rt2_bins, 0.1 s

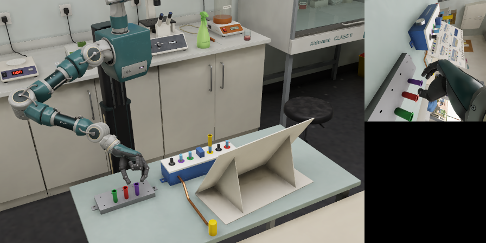R 543 -279 82, 65 -28 -71, 39 92 0, 34, tips 15 22 124, 24 71 125, 6 71 125, -10 40 66, -21 39 60. Base. Camera 1572 -827 968, -70 52 -49, 62 79 -4

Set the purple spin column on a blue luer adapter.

0 130 127 124 130 127 128 190 128 128 128 128 128 128 128 128 128 128 128 128 128 128 128 128 128 128
